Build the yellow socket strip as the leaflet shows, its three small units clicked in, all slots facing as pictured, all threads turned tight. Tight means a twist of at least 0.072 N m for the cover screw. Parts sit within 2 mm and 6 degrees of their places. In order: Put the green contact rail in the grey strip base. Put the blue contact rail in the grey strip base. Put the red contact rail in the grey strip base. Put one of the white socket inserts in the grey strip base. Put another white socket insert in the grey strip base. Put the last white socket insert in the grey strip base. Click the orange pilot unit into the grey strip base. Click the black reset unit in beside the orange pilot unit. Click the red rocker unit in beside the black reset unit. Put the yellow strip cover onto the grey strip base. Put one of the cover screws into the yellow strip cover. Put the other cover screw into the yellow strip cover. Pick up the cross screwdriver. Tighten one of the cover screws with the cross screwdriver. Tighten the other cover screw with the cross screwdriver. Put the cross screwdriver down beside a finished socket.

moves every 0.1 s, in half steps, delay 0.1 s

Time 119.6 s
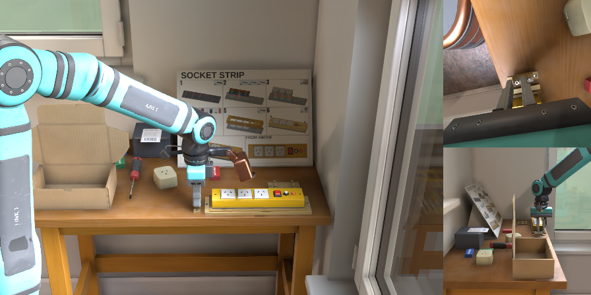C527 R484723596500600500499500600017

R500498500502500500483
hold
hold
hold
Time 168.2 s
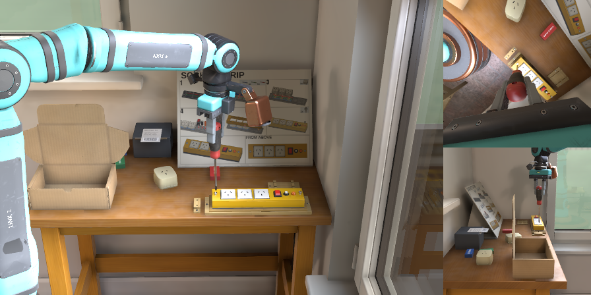C527 R497674598496600501534500594031

R498498498500342500500
R498496498502342500500
R498496498502342500500
R498496498502342500500
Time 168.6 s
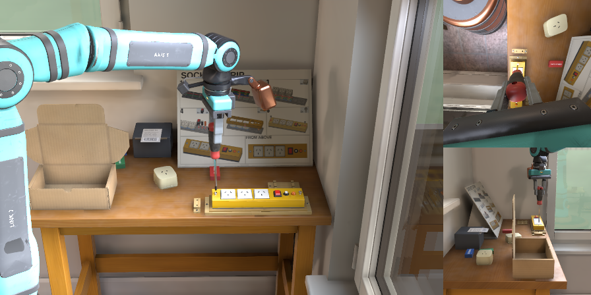C527 R497675598497600498463500593031

R498496498500370500500
R498498498500414500500
hold
R500498498
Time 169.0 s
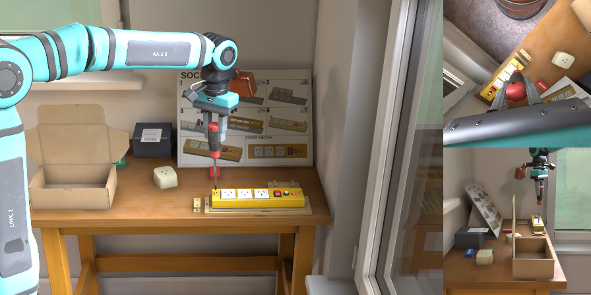C527 R497674598498600497414500552031

hold
R500496498500498500500
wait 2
R498498500
R498502500
R498508500500498500500
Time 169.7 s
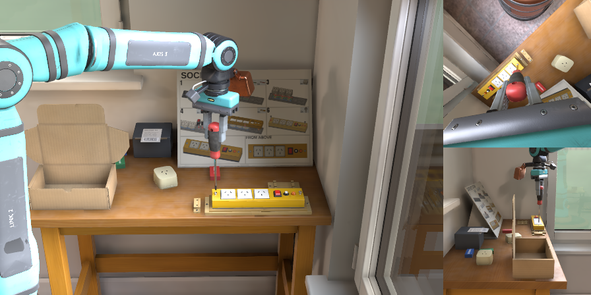C527 R497674598498600497412500548031

R498512500
R498516498500506500500
R498512498500546500500
R498508498500590500500
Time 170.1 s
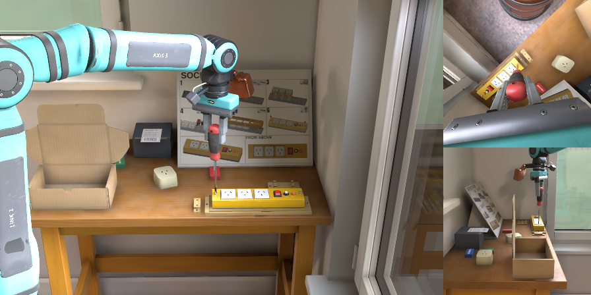C527 R497676598498600497412500548031

R500502500500628500500
R500502500500646500500
R498502500500654500500
R498502500500656498500
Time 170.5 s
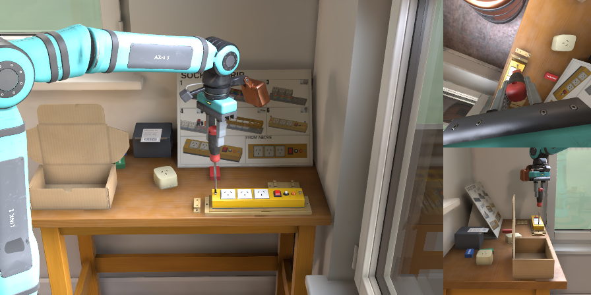C527 R497677598496600498449500586031

R498502500500658498500
R500502500498658498500
R500502500498658500500
R500502498498654500500
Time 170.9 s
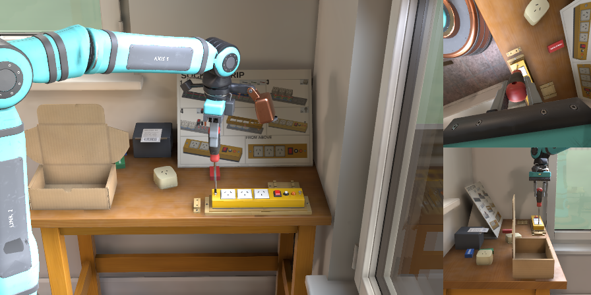C527 R497677598496600502537500593031

R500502498500628500500
R500500498500598500500
R500500498498572500500
R500500498498560500500
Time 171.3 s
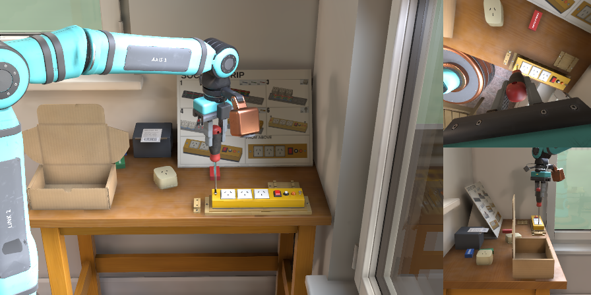C527 R497677598498600504584500555031

R500500498498554500500
R500500498498556500500
R500500498498578500500
R500500498498604500500
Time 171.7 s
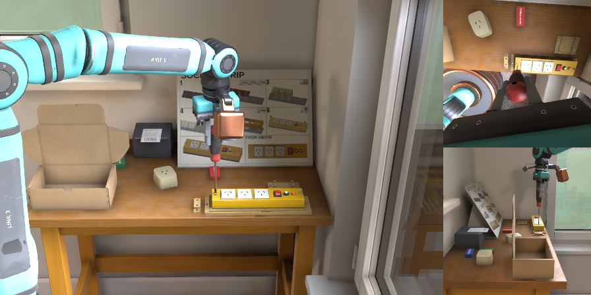C527 R497677598499600504596500527031

R500500498498628500500
R499500496498640500500
R499492496498596500500
R500482498498530500500
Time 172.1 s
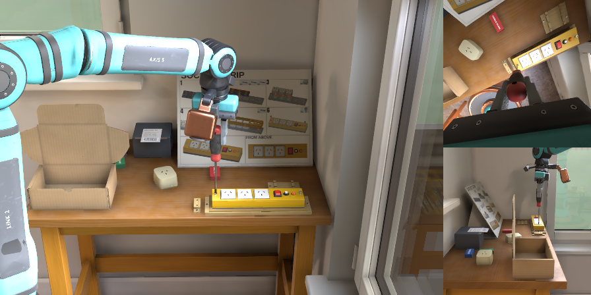C527 R497677598501600504595500469031

R500478498498454500500
R498480498500402500500
R498488500500370500500
R498492500502354500500
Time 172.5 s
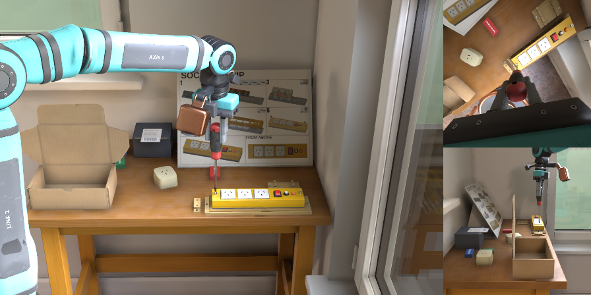C527 R497675598501600503595500469031

R496496501500348498500
R496498499500346498500
R496498499500344498500
R498498498500342500500
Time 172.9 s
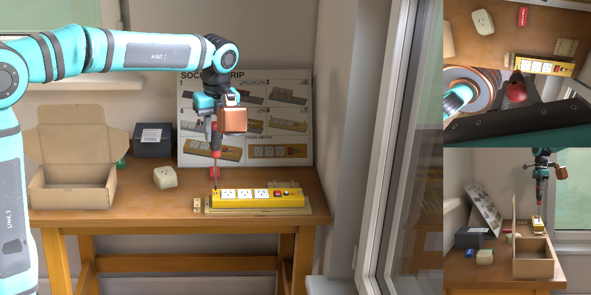C527 R497675598498600503585500553031

R498496498500342500500
R498496498500342500500
R498496498502344500500
R498496498502344500500
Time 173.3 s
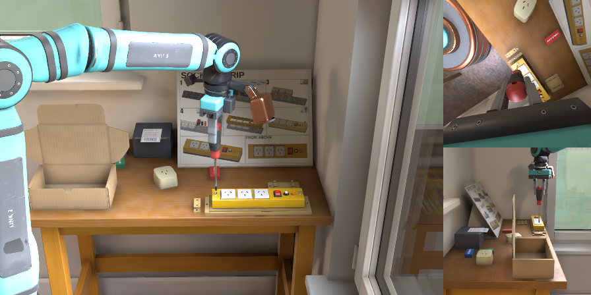C527 R497675598496600500518501598031

R498498498502342500500
R498498498500342500500
R498500498500360500500
R498504498500388500500
